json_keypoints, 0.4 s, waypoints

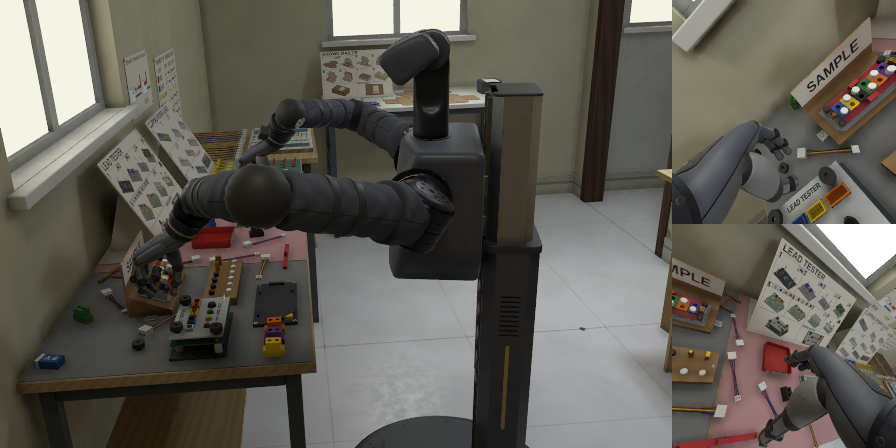R 489 -226 172, 0 0 -100, 97 -26 0, 96, tips 15 -12 123, 21 106 124, 4 106 125, -13 107 122, -28 104 102. L 569 207 102, 0 1 -100, -100 -8 0, 28, tips 15 -25 125, 24 -68 125, 6 -69 125, -10 -40 65, -22 -40 58. Base. Camera 35 1300 659, 15 -92 -35, -99 -15 -4
{"right": {"points": [488.8, -226.4, 292.3, 432.7, -210.8, 172.4, 544.6, -241.1, 172.2], "thumb": [14.9, -12.0, 123.1], "index": [21.1, 105.7, 124.2], "middle": [4.0, 106.3, 125.3], "ring": [-12.5, 106.7, 121.6], "little": [-28.1, 104.4, 102.2]}, "left": {"points": [569.0, 206.2, 221.8, 545.4, 205.5, 101.8, 593.3, 209.5, 101.9], "thumb": [15.2, -25.3, 124.7], "index": [24.2, -68.1, 124.9], "middle": [6.1, -68.8, 125.2], "ring": [-10.1, -40.4, 65.1], "little": [-21.8, -39.9, 58.4]}, "base": [0.0, 0.0, 0.000]}

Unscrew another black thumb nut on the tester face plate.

{"right": {"points": [489.0, -226.6, 292.4, 432.9, -211.0, 172.5, 544.9, -241.3, 172.3]}, "left": {"points": [543.6, 166.4, 220.4, 522.9, 176.1, 100.3, 565.4, 155.9, 100.5], "thumb": [15.1, -25.4, 124.7], "index": [24.3, -68.3, 125.0], "middle": [6.0, -68.8, 125.1], "ring": [-10.1, -40.5, 66.1], "little": [-21.4, -38.9, 59.8]}}
